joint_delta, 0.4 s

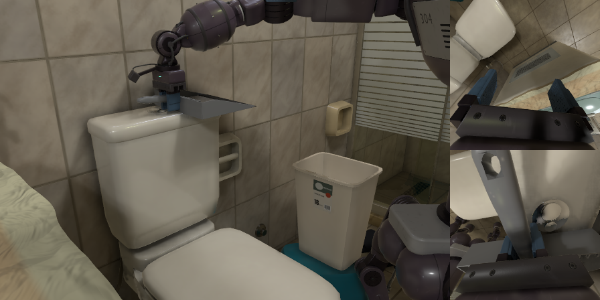R joints 109 34 -105 43 -66 71 -17, 855 -158 875, 1 -2 -100, 71 -71 2, 22. L joints 65 91 -17 107 -80 110 -143, 584 421 1137, 3 0 -100, 0 100 0, 94. Torso joints 154. Camera 624 876 1105, 7 -94 -33, -100 -6 -2

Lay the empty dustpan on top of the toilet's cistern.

R502500500500500502500521
